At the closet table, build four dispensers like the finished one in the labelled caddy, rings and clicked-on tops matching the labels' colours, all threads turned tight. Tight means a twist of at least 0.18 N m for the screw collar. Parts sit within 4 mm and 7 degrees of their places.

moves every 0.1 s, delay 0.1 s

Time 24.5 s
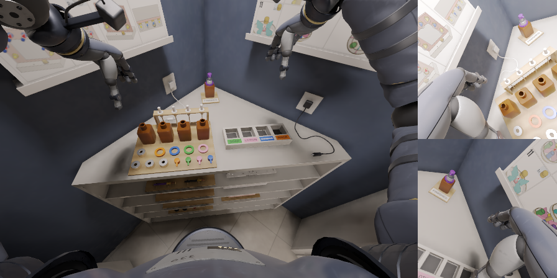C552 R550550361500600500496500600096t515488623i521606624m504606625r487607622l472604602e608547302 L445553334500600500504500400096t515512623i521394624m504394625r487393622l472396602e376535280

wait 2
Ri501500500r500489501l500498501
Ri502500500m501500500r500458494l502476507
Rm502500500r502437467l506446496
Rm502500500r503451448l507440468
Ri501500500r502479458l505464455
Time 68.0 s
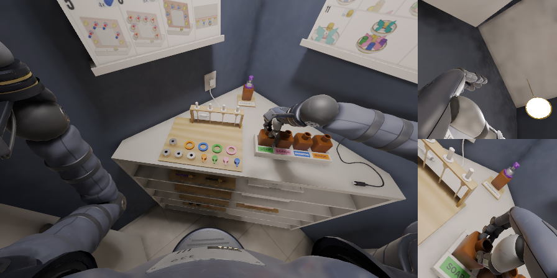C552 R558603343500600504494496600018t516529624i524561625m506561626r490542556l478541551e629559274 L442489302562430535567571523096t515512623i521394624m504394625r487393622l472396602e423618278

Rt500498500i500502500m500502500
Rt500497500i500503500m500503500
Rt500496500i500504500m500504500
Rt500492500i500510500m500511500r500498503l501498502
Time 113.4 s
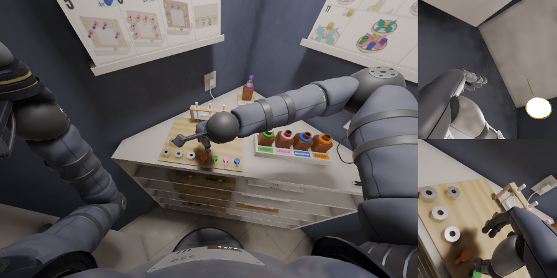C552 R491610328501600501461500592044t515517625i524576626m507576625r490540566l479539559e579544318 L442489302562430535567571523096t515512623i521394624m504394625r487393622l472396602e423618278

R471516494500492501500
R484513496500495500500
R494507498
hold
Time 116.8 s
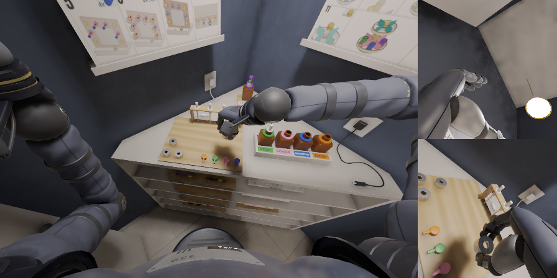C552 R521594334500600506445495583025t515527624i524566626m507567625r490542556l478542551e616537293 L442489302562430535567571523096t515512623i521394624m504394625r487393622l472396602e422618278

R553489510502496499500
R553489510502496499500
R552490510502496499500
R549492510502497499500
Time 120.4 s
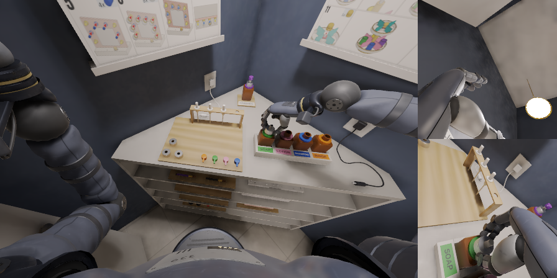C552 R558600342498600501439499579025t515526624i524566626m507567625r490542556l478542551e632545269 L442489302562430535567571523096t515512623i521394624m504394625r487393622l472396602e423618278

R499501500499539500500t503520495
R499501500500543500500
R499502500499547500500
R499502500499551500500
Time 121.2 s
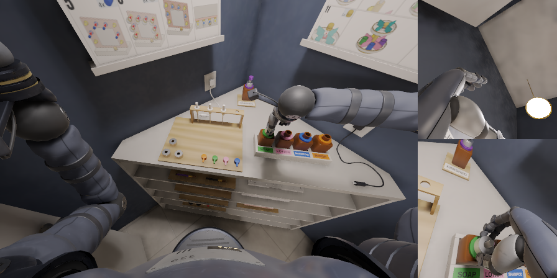C552 R558600342498600501566501575025t514527624i524566626m506567625r490543556l478542551e614539296 L442489302562430535567571523096t515512623i521394624m504394625r487393622l472396602e422618278

R498502500498557500500e455468531
R499501500498558500500e457466523
R499501500498558500500e461472517
R499501500499558500500
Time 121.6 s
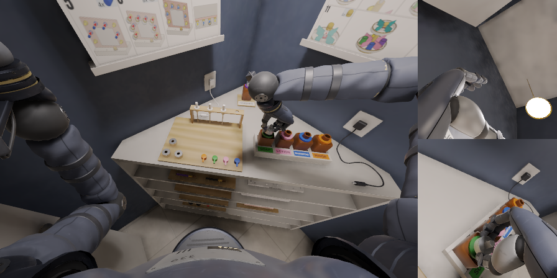C552 R558600343498600500600502500025t515527624i524566625m506567625r490543556l478542551e597526306 L442489302562430535567571523096t515512623i521394624m504394625r487393622l472396602e422618278

R499501501499557500500e483503511
R499502501498557500500
R499502501499557501500
R500502500499557501500
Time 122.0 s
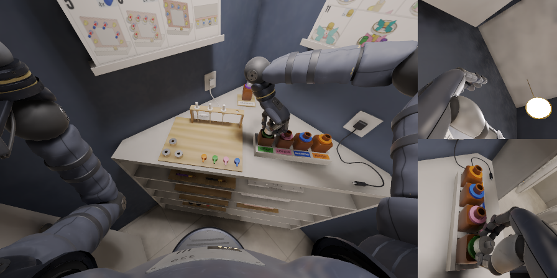C552 R558600343499600500567501426025t516527624i524566625m506567625r490543556l478542551e593529309 L442489302562430535567571523096t515512623i521394624m504394625r487393622l472396602e422618278

R500502500499557501500t503518495i498489497m500492497e513508495
R500501501499539501500t501508498i499495499m500496499
R499501501500514500500t499500500i500501500m500501500
R499501500501485500500t500499500i500502500m500502500
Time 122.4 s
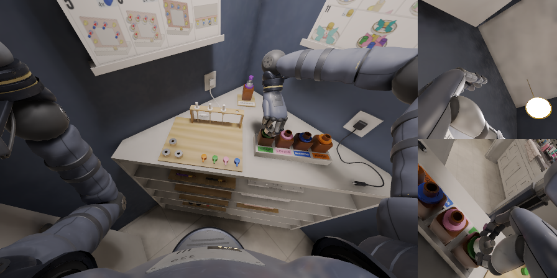C552 R558600343498600500509500400026t516526624i524566625m506567625r490543556l478542551e596531308 L442489302562430535567571523096t515512623i521394624m504394625r487393622l472396602e422618278

R499501500501460500500t500498500i500503500m500503500
R499501500501447500500t500497500i500503500m500504500
R499500500501444500500t499495500i500505500m500505500r500499502l500499502e493488500
R500499499501444500500t499496500i499503500m500503500r500498506l501497503
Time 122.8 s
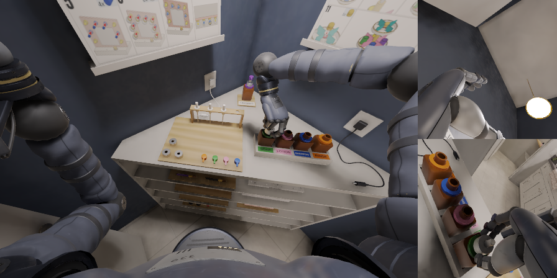C552 R558600343498600500562501422033t516523625i525571626m506571625r490543556l478541551e593528308 L442489302562430535567571523096t515512623i521394624m504394625r487393622l472396602e423618278

R500499499501444500500t500498500m500501500r500499504l501498505
R500499500501445500500r500497504
R500500500501445499500r500498504l500500502e517490486
R500500499501445499500l500500502
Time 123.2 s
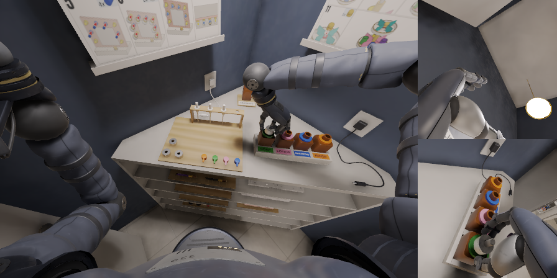C552 R558600343498600500600502493038t515520625i524573626m506574625r490540562l479539556e598524304 L442489302562430535567571523096t515512623i521394624m504394625r487393622l472396602e423618278

R500499499501445500500
R500499499501444500500r500501502l500500502e536500471
R501500499501444500500
R501500500501444500500l501500502e545521460
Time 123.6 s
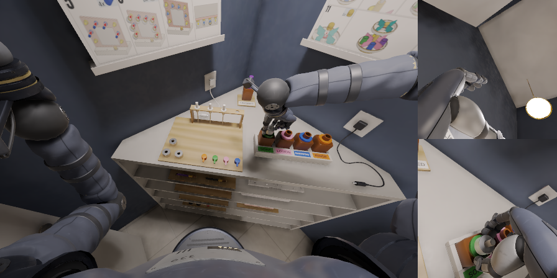C552 R557600342498600500572501569038t515520625i524573626m506574625r490540565l478539558e612524293 L442489302562430535567571523096t515512623i521394624m504394625r487393622l472396602e422618278

R501500500501445500500
R501500500501448500500
R501499501501451500500
R501500501501454501500t500506500i500494500m500495500
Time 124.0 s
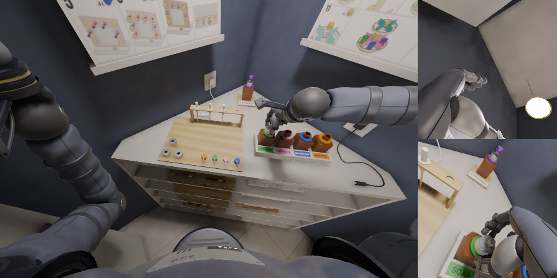C552 R557600342499600500502500600038t515520625i524573626m506573625r490540566l479539560e627534276 L442489302562430535567571523096t515512623i521394624m504394625r487393622l472396602e422617278

R501500501501460501500
R501500501500464501500t500505500i500494500m500495500e506504488
R501500501500469501500t499505500i500494500m500495500
R501499502501481501500t499501500i500499500m500499500
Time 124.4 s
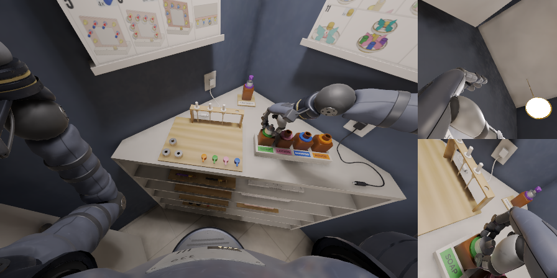C552 R558600342499600499446500584028t516524625i524567626m506569626r490540566l479539560e631537269 L442489302562430535567571523096t515512623i521394624m504394625r487393622l472396602e422617278

Rt500509498i500496499m500497499r500500499l500500499
R500500500t501517495i499493497m500494497r500500497l500500497
Rt501521493i499490496m500491496
R500500500t501520494i498490497r500500497l501500497
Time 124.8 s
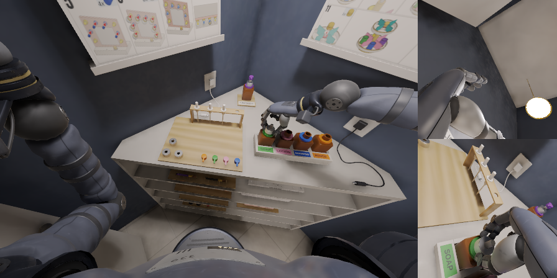C552 R558600342498600500437499578026t516526624i524566625m506568625r490540564l479539558e631537269 L442489302562430535567571523096t515512623i521394624m504394625r487393622l472396602e422617278

R500500500500502500500t501520494i498489497m500490496r500500497e501505500
R500500500500507500500l501501498e501506500
R500500499499520499500m500490497r500500497l500501498e500509503
R500500499499532499500
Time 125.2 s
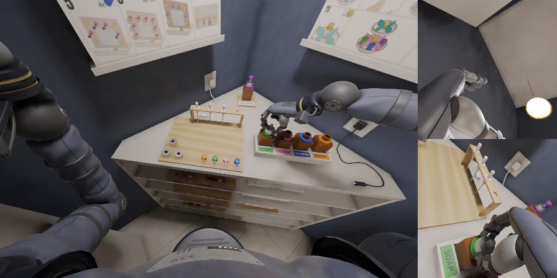C552 R558600342498600500444499583025t516527624i524566625m506568625r490540561l479540555e631540269 L442489302562430535567571523096t515512623i521394624m504394625r487393622l472396602e423618278

R500500500500538500500r500501497l500500498
R499500501500542500500
R499500501499546500500l500501498
R499500500499550500500
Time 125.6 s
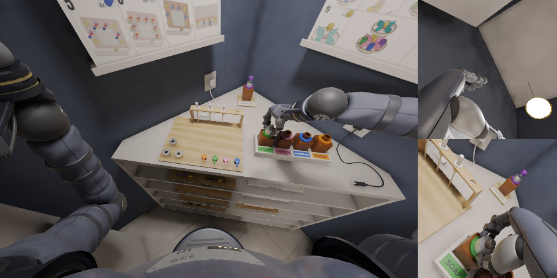C552 R558600342498600500498500600025t515527624i524566625m507568625r490541558l479540553e627539278 L442489302562430535567571523096t515512623i521394624m504394625r487393622l472396602e423618278

R499500500499554500500r500501499
R499500500499556500500
R499500500499557500500e458492543
R499500500498557500500t503520494r499501499l500501499e458487536
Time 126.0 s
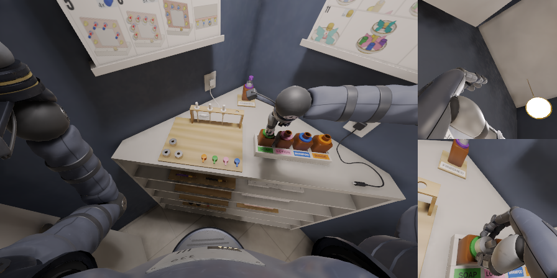C552 R558600343498600501570501572025t515527624i524566625m507568625r490542557l478541551e612535296 L442489302562430535567571523096t515512623i521394624m504394625r487393622l472396602e423618278

R499501499497557500500e457478529
R499500499498557500500e460476522
R499500499498558500500e466481516
R500500500498558501500
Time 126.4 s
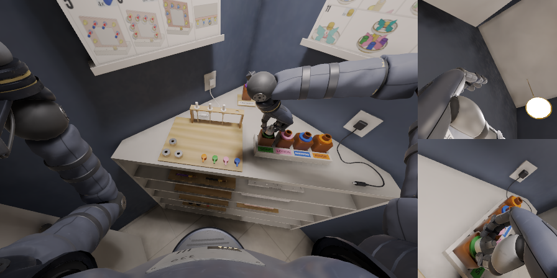C552 R558600343499600501600501497025t515527624i524566625m507568625r490542556l478542551e596526306 L442489302562430535567571523096t515512623i521394624m504394625r487393622l472396602e422618278

R500500501499557501500
R500501501499556501500e495509506
R500500500499556501500
R499500500499556501500
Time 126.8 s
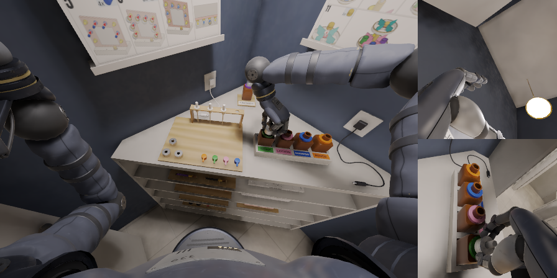C552 R558600343499600500564501423025t515527624i524566625m507568625r490542556l478542551e593530309 L442489302562430535567571523096t515512623i521394624m504394625r487393622l472396602e422618278

R500501500499556500500t503518495i498490498r500501500
R500501500500539500500t501508498i499496499m500496499
R500500500500513500500t499500500i500501500m500501500r500499500
R499500500501483501500t499499500i500502500m500502500r500499500
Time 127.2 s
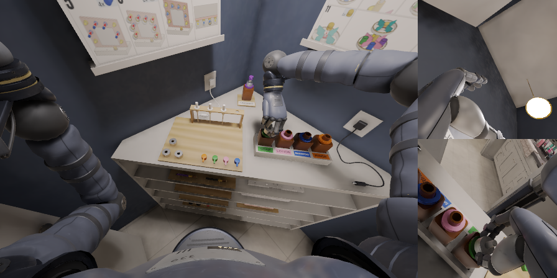C552 R558600343499600500504500400026t516526624i524566625m507568625r490543556l478542551e597533307 L442489302562430535567571523096t515512623i521394624m504394625r487393622l472396602e422618278

R499500500501459500500t500498500i500503500m500503500e487492505
R499500500501447500500t500497500i500503500m500504500
R500500500501443500500t500495500i500505500r500499502l500499501
R500499499501443500500t500497500i500503500r500499506l501498505e499488497
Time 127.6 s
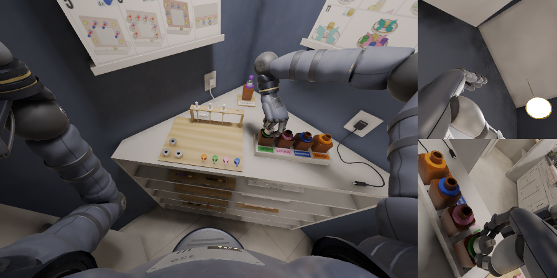C552 R558600343498600500559501419034t515523624i524571625m507572625r490542556l478542551e594529309 L442489302562430535567571523096t515512623i521394624m504394625r487393622l472396602e423617278

R500499499502443499500r500499505l500498504
R500500499501444499500l500500504
R500500499501444500500r500500502l501499504e516490486
R500500500501444500500r500500502l501499504
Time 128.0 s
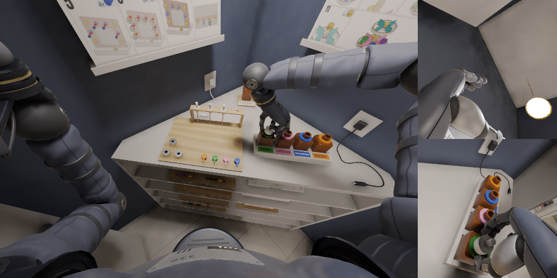C552 R558601343498600500600502490037t515521624i524573625m507573625r490541561l478540556e597525305 L442489302562430535567571523096t515512623i521394624m504394625r487393622l472396602e423618278

R501500499501444500500r500500502
R501500499501444500500r500500502
R501500499501444500500r500500502
R500500500501444500500r500500502e546518460
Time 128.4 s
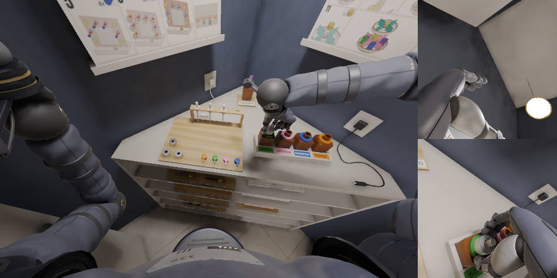C552 R558600342498600500574502567038t515520624i524573625m507573625r490540564l479539559e612525293 L442489302562430535567571523096t515512623i521394624m504394625r487393622l472396602e422617278

R500499500501444500500
R501500500502446500500
R502500500502450500500
R501500500501454500500t500505500i500495500m500495500
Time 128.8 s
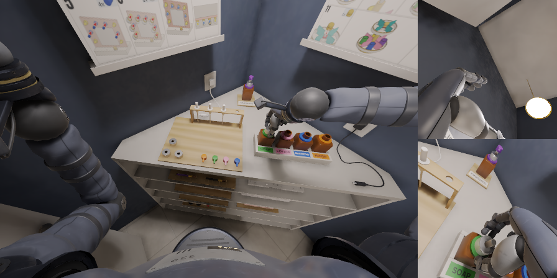C552 R557600342499600500502500600038t515520624i524573625m507573625r490540566l479539559e627535276 L442489302562430535567571523096t515512623i521394624m504394625r487393622l472396602e422618278

R501500501500460501500
R501500502500464501500t500505500i500494500m500495500e506505488
R501500502501468501500t500504500i500494500m500494500
R501499501501480500500t499499500i500494500m500500499
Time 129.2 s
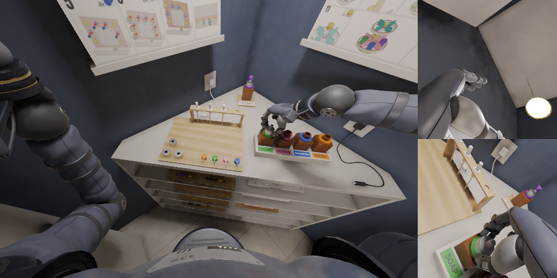C552 R558601342499600500447500585028t516524625i524567626m507569626r490540566l479539559e631538269 L442489302562430535567571523096t515512623i521394624m504394625r487393622l472396602e422618278

Rt499504499i499498499m500498499
R500500500t499513497i499496498m499495498r500500498l500500499
Rt500517496i499496498m499493498r500500497l501500497
Rt501515496i499495499r500500497
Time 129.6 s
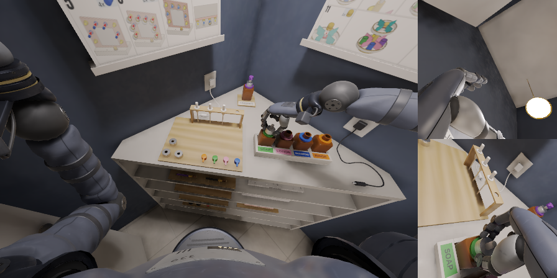C552 R558600342499600500437499578026t515526624i524565625m506568625r490540565l479539559e631538269 L442489302562430535567571523096t515512623i521394624m504394625r487393622l472396602e422618278

Ri499494499m500492498r500500497l501501497
Rr500500497
R500500500500503500500t500513497m500491497r500500497l500500498
R500501500500508500500r500500497l500500498e501507500
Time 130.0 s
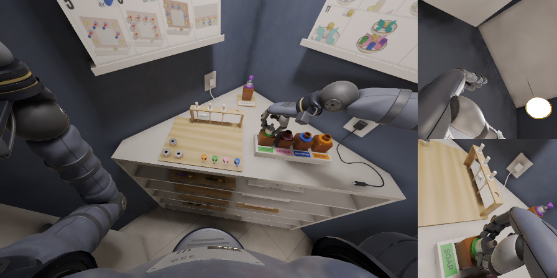C552 R558600342499600500438499578025t516527624i524565625m506568626r490540561l479540555e631538269 L442489302562430535567571523096t515512623i521394624m504394625r487393622l472396602e422618278

R500501499499520500500e501510501
R500501499499531500500m500492497r500501497l500501498e500511505
R500500500499538500500t501515496i499494498l500501498
R500500501500542500500t501516496m500491497
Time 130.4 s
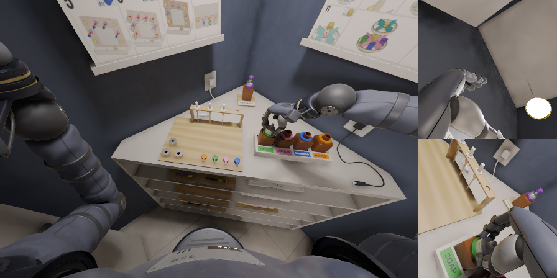C552 R558601342499600500467500594025t515526624i524564625m506568625r490541558l479540552e630542272 L442489302562430535567571523096t515512623i521394624m504394625r487393622l472396602e423618278

R500500501500546500500r500501499l500501499
R499501500499550500500t501517495i499494498e473486541
R499501500499554500500t501519495i499493498m500490497r499502499
R499500500499556500500t502520494i499492498
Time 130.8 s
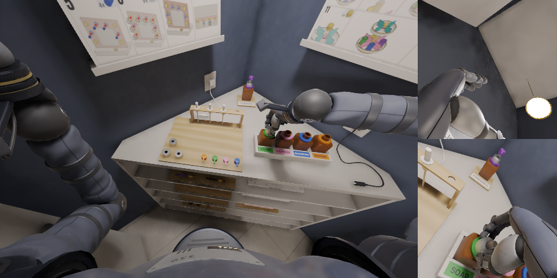C552 R558601342498600500535500594025t515526624i524564625m506568625r490542556l478541551e620537287 L442489302562430535567571523096t515512623i521394624m504394625r487393622l472396602e422618278

R500500500498557500500m499489496e458491543
R500501500498557500500m499489496e457487537
R499501499498557500500e457477529
R499501499498557500500e461477522
